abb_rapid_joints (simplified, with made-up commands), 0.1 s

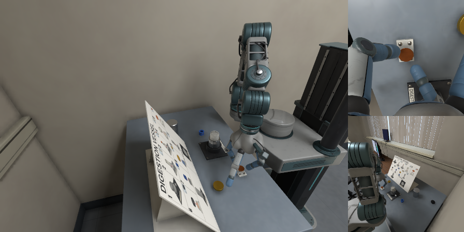R joints 36 -103 5 122 1 52 112, 318 192 50, 2 2 -100, 71 -70 0, 30, tips 0 -26 156, 123 0 139, 0 24 156, -123 0 139. Torso joints 513. Base. Camera 588 607 572, -5 -84 -54, -99 11 -7
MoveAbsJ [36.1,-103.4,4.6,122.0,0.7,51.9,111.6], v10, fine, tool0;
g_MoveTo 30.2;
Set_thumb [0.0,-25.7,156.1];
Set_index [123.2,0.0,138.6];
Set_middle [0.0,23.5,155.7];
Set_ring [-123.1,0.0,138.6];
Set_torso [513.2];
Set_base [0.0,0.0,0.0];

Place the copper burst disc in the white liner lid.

MoveAbsJ [35.3,-102.3,6.7,121.5,0.1,51.9,111.6], v100, fine, tool0;
g_MoveTo 25.3;
Set_thumb [0.0,-20.7,154.1];
Set_index [121.2,0.0,140.6];
Set_middle [0.0,15.5,152.7];
Set_ring [-121.1,0.0,140.6];
Set_base [0.2,0.0,0.0];
